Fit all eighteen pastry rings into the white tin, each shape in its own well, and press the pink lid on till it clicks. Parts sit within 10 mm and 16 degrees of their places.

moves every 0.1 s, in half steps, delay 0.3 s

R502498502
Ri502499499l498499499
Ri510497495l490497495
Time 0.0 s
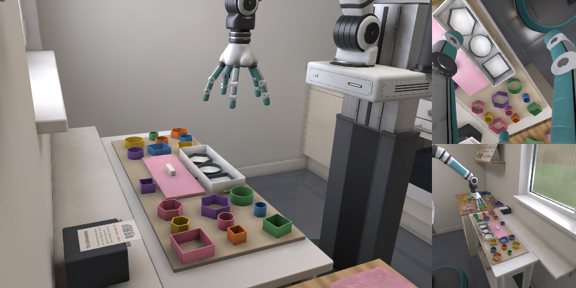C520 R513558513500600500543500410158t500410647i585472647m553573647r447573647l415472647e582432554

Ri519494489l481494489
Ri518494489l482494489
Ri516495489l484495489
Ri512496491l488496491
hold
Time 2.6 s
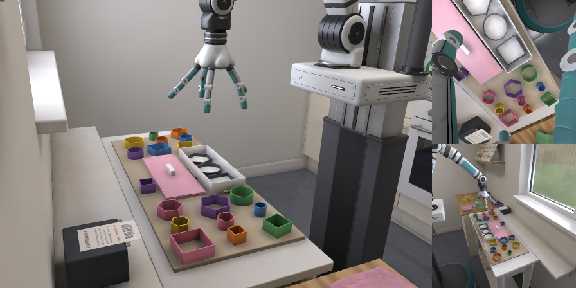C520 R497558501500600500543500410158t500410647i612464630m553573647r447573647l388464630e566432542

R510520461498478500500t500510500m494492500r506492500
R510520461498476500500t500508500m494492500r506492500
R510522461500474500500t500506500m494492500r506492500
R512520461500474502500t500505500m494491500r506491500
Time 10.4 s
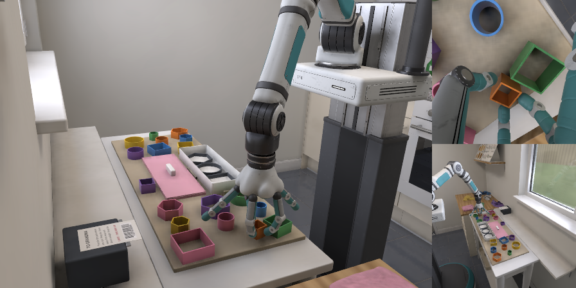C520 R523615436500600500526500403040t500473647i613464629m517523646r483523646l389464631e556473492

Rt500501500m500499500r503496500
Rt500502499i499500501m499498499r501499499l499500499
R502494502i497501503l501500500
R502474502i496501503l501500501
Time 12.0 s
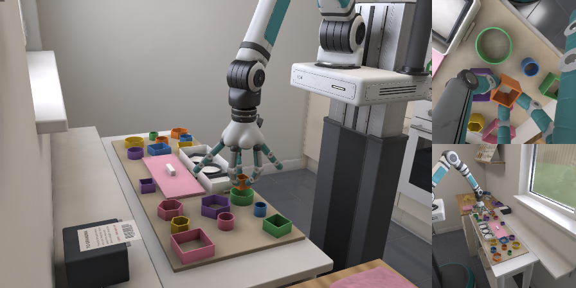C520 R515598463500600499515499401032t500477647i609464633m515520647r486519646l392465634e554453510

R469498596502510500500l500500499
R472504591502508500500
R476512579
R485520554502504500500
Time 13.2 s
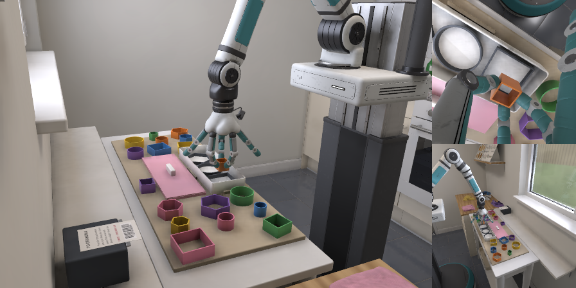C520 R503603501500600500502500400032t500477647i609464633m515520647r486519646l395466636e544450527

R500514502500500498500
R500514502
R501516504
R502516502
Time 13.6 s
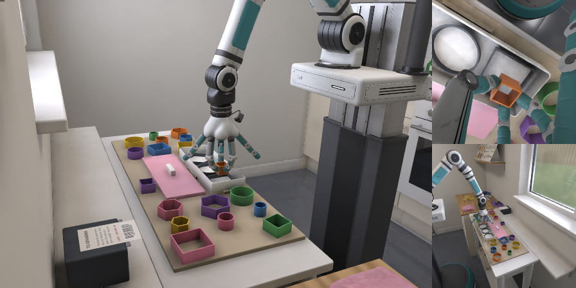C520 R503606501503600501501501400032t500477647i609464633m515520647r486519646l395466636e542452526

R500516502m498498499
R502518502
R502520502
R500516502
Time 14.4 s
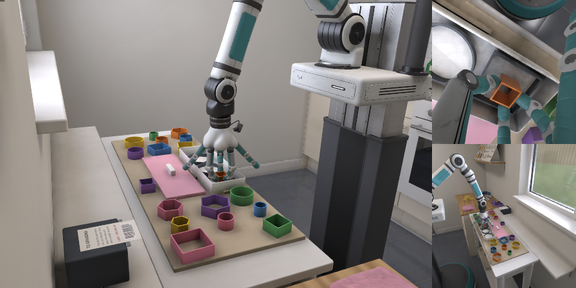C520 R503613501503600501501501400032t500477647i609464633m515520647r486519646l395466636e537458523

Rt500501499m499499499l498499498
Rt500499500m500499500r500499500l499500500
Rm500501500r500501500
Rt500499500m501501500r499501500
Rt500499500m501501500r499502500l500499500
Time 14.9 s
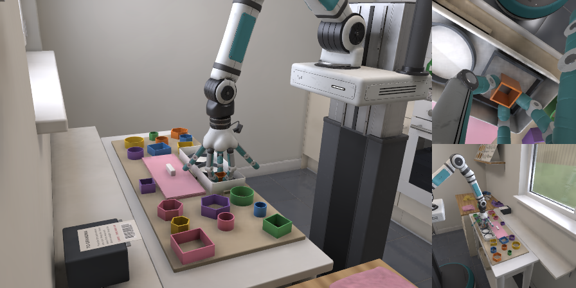C520 R503614501503600501501501400032t500476647i609464633m515520647r486519646l396466637e537458523

Rt500499500m501502500l502500501
Rt500496500i501500499m502503500r498503500l498499498
Ri502499498m501502500l495499496
Ri503499497l493498494
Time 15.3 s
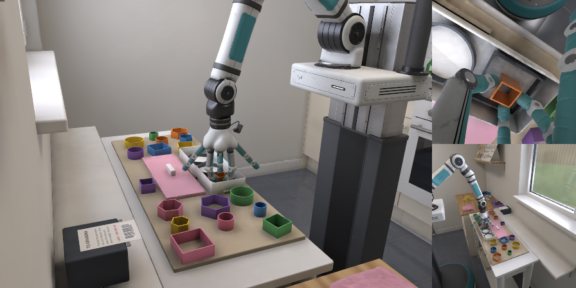C520 R503614501503600501501501400035t500475647i609464633m516521647r485521647l395465636e537458523

Rl495499495
R502484502i504499497
R500456502l496499497
R480442497500514500500l496499496
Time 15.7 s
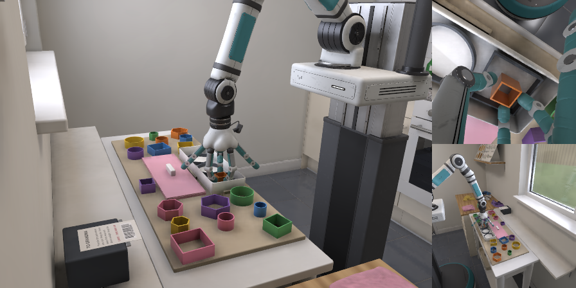C520 R503614501503600501501501400041t500471647i609464633m517523647r484523646l390464632e537458523

R445446489500538500500
R418462483500556500500l498499498
R408482480500562500500
R410494478502564502500
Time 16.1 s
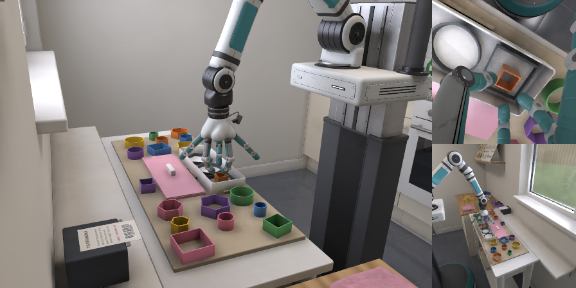C520 R501606500503600501497501400041t500471647i612463630m517523647r483523646l389464631e540454525

R414498481502566502500
R414498481499566504500
R414498481499566504500
R412500480500564502500
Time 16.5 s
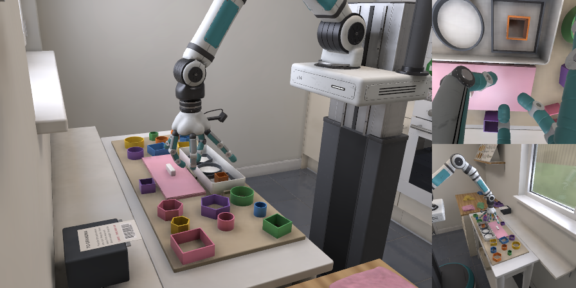C520 R480601495503600501449502414041t500471647i612463629m517523647r483523646l387463629e535458526

R410504480500558502500
R422512482499544504500
R447520488499528504500
R474518496500514502500
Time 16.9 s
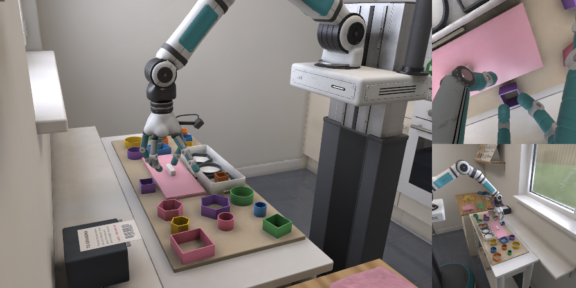C520 R460602491502600500414501448041t500471647i612463629m517523647r483523646l387463629e528468525

R492508501
hold
hold
R500504500t500499499m501501499r499501500
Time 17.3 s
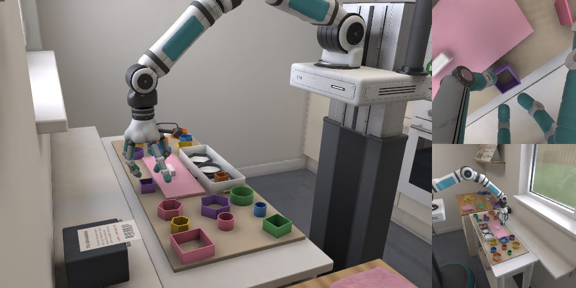C520 R450605488501600500406501465041t500471647i612463629m517523647r483523646l387463629e522479524

R500512498t500496499m503504499r497504500
R502516498t500493500m504506500r496506500
R502514500
R502514500
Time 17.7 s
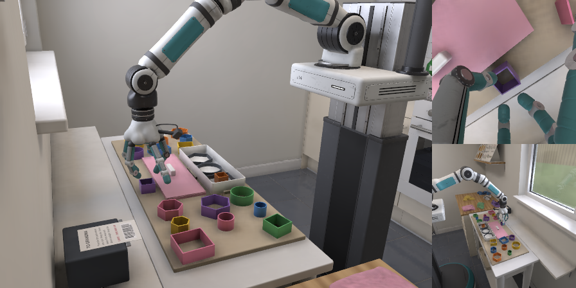C520 R450606488500600500406500465042t500471647i612463629m517523646r483524646l387463629e522480524

R502514500500498502500
R500514502
R502514502
R502514502
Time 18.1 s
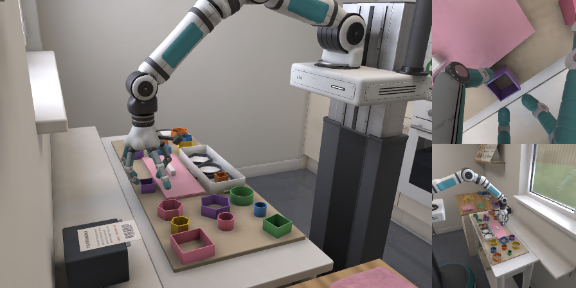C520 R450610488500600500406500465055t500464647i612463629m520529647r479529647l387463629e521482523

R502514502
hold
hold
hold
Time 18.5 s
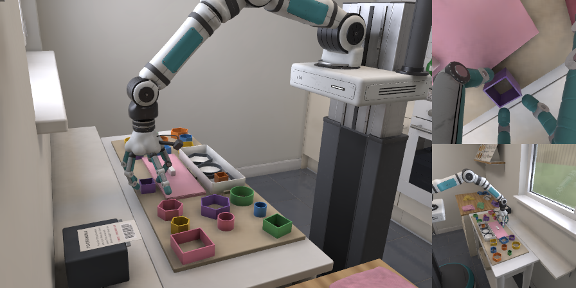C520 R450614488499600500407500464055t500464647i612463629m521529647r479529647l387463629e521485522

hold
Rt500504500m498497500r502497500
Rt500506500m497496500r503496500
Rm497496500r503496500
Rt500506500m497496500r503496500
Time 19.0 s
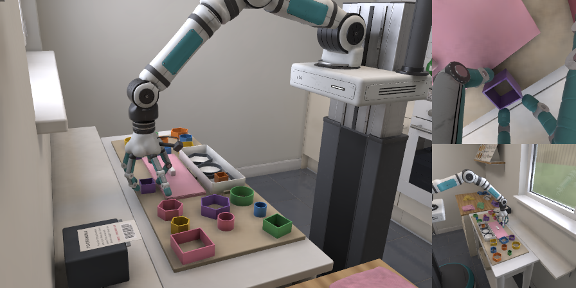C520 R450614488499600500407499464055t500464647i612463629m521529647r479529647l387463629e520485522

Rt500505500m497496500r503496500
Rt500501500m499498500r503496500
Rt500503498i499500501m499498499r501498499l501500501
Ri497501503l503501502
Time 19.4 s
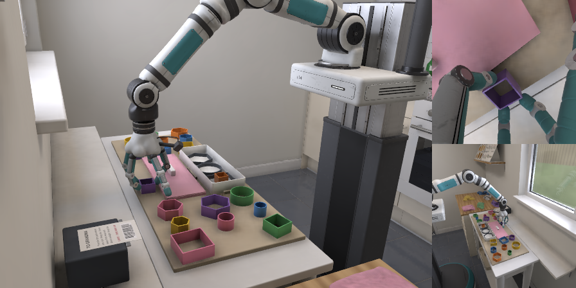C520 R450614488499600500407499464044t500471647i612463629m517525647r482525647l387463629e520485522

R500486502i496502504r500499499
R500460502t500503499i497501503l503501502
R509434505500490500500l502501502
R525420508500472498500
R545432513500454498500
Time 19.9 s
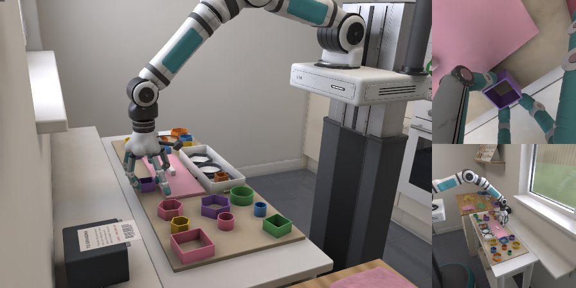C520 R450612488499600500407499464043t500471647i610464632m517524647r483524647l391464632e521485522

R564462518500442500500
R574486520500436500500i500500499l501500501
R572496519500436500500
R570498519500436498500
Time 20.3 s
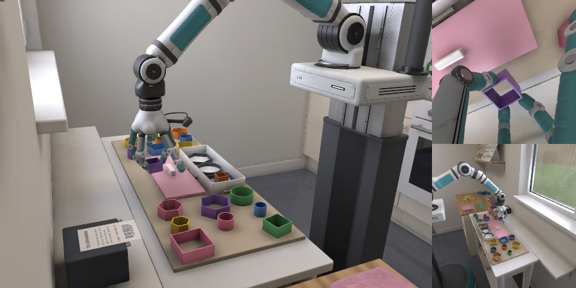C520 R455599489500600500415500447043t500471647i609464633m517524647r483524647l392465633e526472524

R568498521500436498500
R568498521500436498500
R568498519500436500500
R570498519500436500500
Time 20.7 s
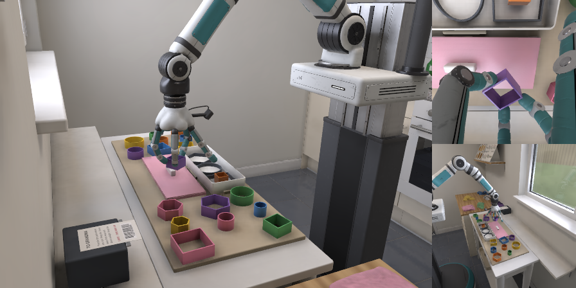C520 R472598493500600500455500411043t500471647i605466636m517524647r483524647l393465634e533461526

R572498519500436500500
R576500522500438498500
R579506523500442498500
R568516519500456498500
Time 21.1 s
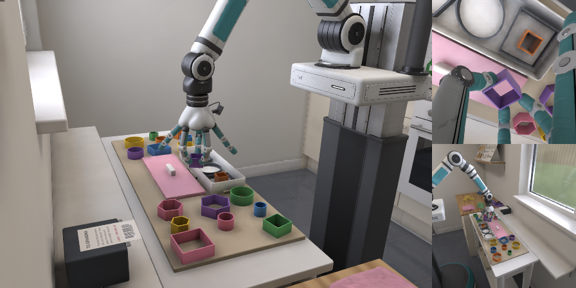C520 R487598496499600500502500400043t500471647i605466636m517524647r483524647l393465634e539454527

R545524513500476500500m500497499r500498499
R521522507500492500500
R507512505
hold
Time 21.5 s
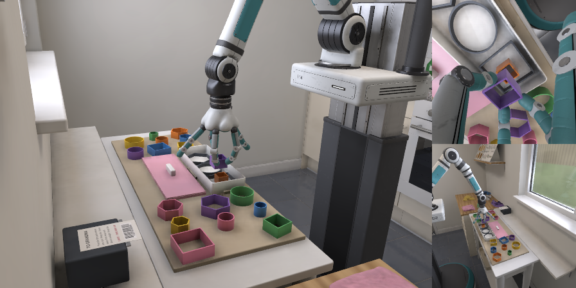C520 R502600500500600500539500408043t500471647i605466636m517524647r483524647l393465634e545449527

R502498502500500500500
R502496502
hold
R500502502
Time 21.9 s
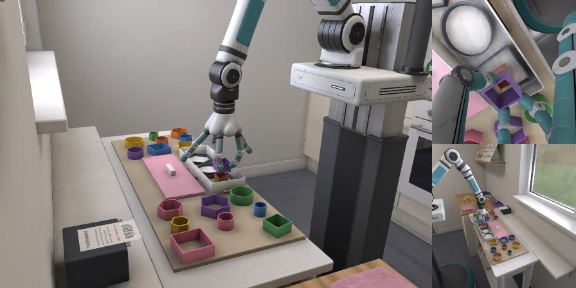C520 R504603501500600500540500409043t500471647i605466636m517524647r483524646l393465634e544450526

R498510502
R498514500
R500512500
R502512502
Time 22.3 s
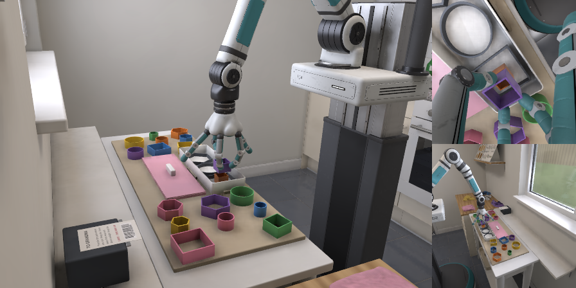C520 R504603500500600500541500409043t500471647i605466636m517524647r483524646l393465634e544450526

R501514504
R501516504
R502518502
R502518502
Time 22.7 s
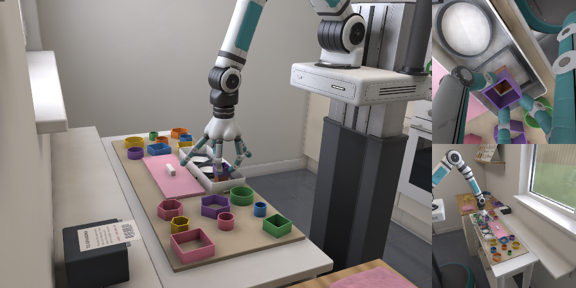C520 R504606500500600500541500409043t500471647i605466636m517524647r483524646l393465634e542452525

R502518502
R502516502
R500512502
R500506502
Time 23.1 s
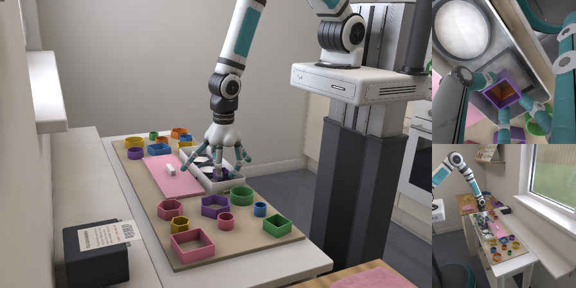C520 R504611500500600500541500409043t500471647i605466636m517524647r483524646l393465634e540455524

hold
hold
hold
Rt500501500i502499498m500499500r500499500
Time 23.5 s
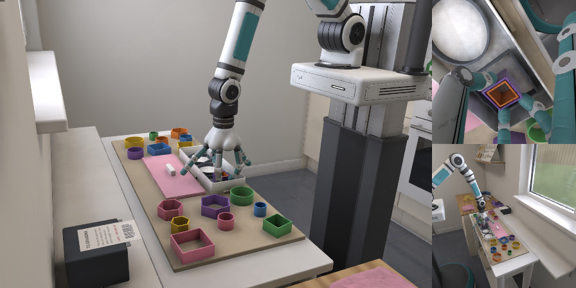C520 R504613500500600500541500409043t500471647i605466636m517524647r483524646l393465634e538457523

Rt500500501i501500500m500499500r500499500
Rt500499500m500501500r500501500
Rm501501500r499501500
Rt500499499i500499500
Ri498500501m501501500r499502500
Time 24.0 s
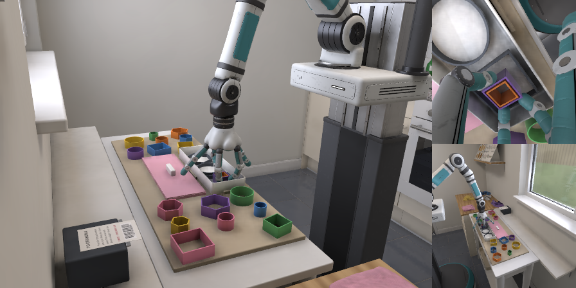C520 R504613500500600500541500409044t500470648i604466637m517524647r483524646l393465634e538457523

Rt500497500i499500501m502503500r498503500
Rt500497500i503499497r498502500l498499498
Ri507498495l496499497
Rl496499496
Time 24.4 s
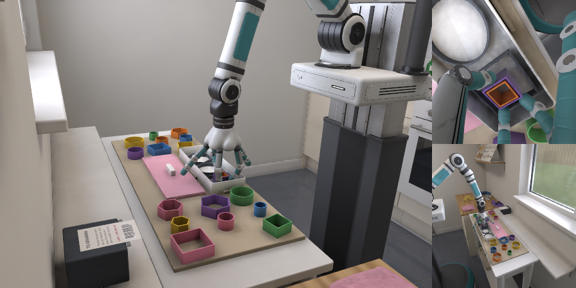C520 R504613500500600500541500409047t500469647i604466637m518525647r482526646l393465634e538457523

R500484502i504499497l497499497
R500460502i504499497l498499498
R511446483500498500500i504499496
R529446454500494500500l499500499
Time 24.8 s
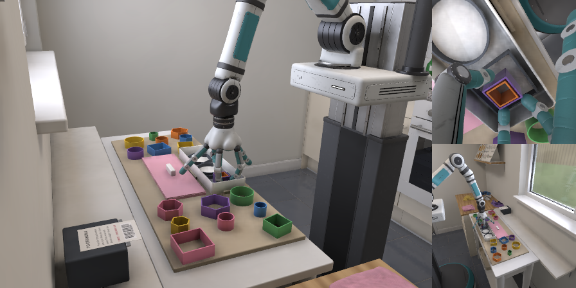C520 R504613500500600500541500409052t500466647i608465634m520528647r480527647l390464631e538457523

R543462430500490500500i504499496
R549482417500490500500i504499496
R552494411500488500500
R552498411498488500500
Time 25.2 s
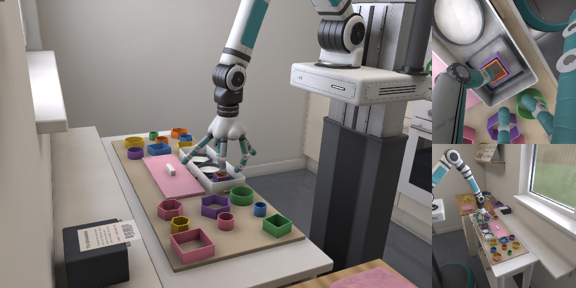C520 R508603493500600500543500410052t500466647i609464633m520528647r480527647l388463629e545451523

R552498411498488500500
R552498411498486498500
R552498411498486498500
R552498411498488500500
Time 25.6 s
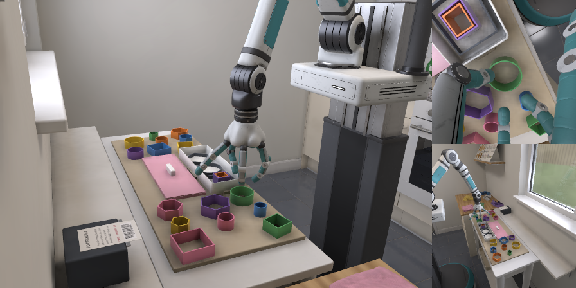C520 R518602474499600500551501414052t500466647i610464632m520528647r480527647l388464629e553451514

R552500415500490500500
R549504419500492500500
R538512435498494500500
R525518459498496500500
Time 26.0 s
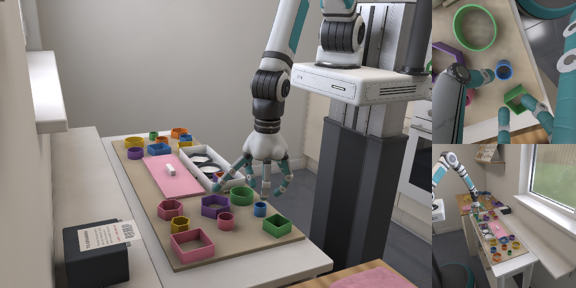C520 R530602454500600500559500419052t500466647i610464632m520528647r480527647l388464629e560454504

R513516480498498500500
R505508495
R500500500
hold
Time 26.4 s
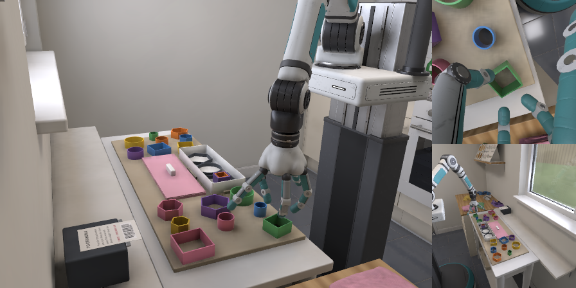C520 R537605441500600501562501422052t500466647i610464632m520528647r480527647l388464629e564460496

hold
R502506502t500497500m502502500r498502500
R502516502t500493500m504505500r496505500
R500520500t500494500
R500518500498500500500
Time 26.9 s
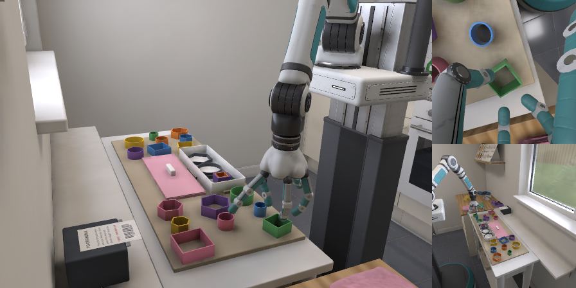C520 R537606440500600500562500422052t500466647i610464632m520528647r480527647l388464629e564461495

R502518502
R501518504
R500518502
R500516502
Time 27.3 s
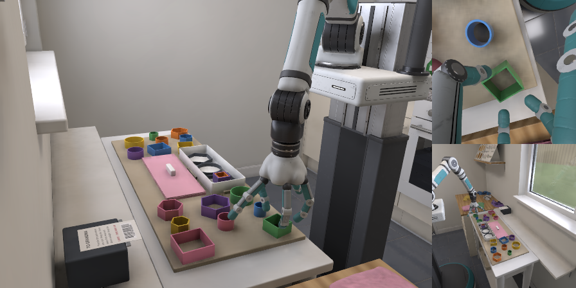C520 R537610440500600500562500422064t500460647i610464632m523532647r477532647l388464629e563464494

R502510502
hold
hold
hold
